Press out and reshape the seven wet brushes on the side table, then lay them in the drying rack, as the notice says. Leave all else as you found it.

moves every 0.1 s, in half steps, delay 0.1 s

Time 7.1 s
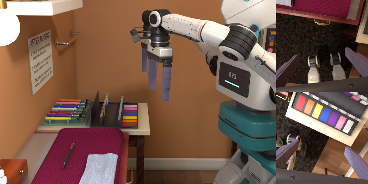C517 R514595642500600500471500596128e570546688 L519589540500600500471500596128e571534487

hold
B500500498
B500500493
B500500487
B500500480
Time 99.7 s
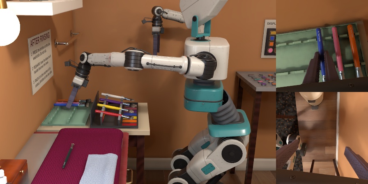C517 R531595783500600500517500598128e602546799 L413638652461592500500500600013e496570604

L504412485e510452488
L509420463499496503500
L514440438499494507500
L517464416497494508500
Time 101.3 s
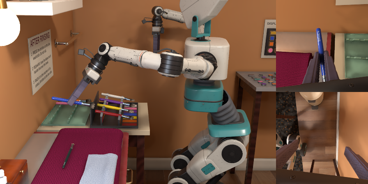C517 R531595783500600500517500598128e602546799 L429612578440579483478504597013e530562547

L522488398498492510500
L524490397495490509500
L523488396495490509500
L523488396496490511500
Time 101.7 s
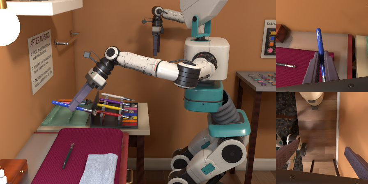C517 R531595783500600500517500598128e602546799 L435609555436574478471504596013e544570538

L523488396496490511500
L524488397496490511500
L524488397498492510500
L523488396498492510500
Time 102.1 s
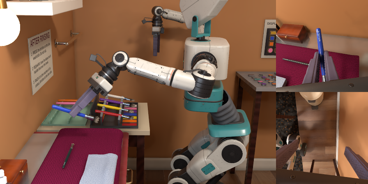C517 R531595783500600500517500598128e602546799 L440606531432568472465503593013e556578534

L523488396496490511500e536530496
L524488397496490511500e532532498
L524488397496490511500
L524488397496490511500
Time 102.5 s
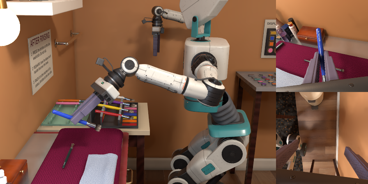C517 R531594783500600500517500598128e602547799 L445603508429562466458502591013e564584533

L525490399496490511500
L522490407498492510500
L521494419497492508500e507512501
L516512441496494506500e507514501
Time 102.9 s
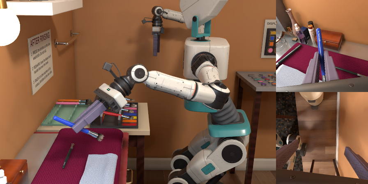C517 R531595783500600500517500598128e602546799 L451601486427556461453500588013e569587533

L508532461498496505500e512510501
L504548480e512512501
L502554495
L497546499
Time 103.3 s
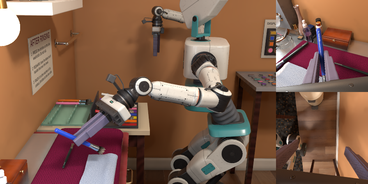C517 R531595783500600500517500598128e602546799 L453609479426553458450500587013e571590533

L495538498
L495532498
L495526498
L497514499
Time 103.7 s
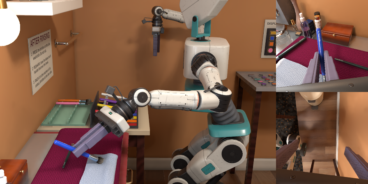C517 R531595783500600500517500598128e602546799 L451618479426553458450500587013e571590533

hold
hold
hold
hold
